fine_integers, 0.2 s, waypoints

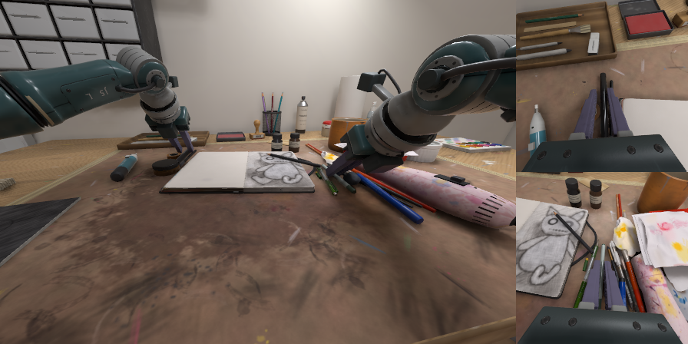R 539 112 15, 54 48 -69, 67 -75 0, 7. L 445 501 21, 48 44 -76, 68 -73 0, 20. Head 35 24. Camera 175 53 160, 75 53 -41, 58 -82 0
53918,11190,1511,-24848,-9461,-10550,719,44460,50060,2140,-25504,-9999,-9347,1974,6151,4202

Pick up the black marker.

53893,11173,1438,-24863,-9457,-10543,1719,44460,50090,1534,-25469,-10046,-9280,1974,6151,4216
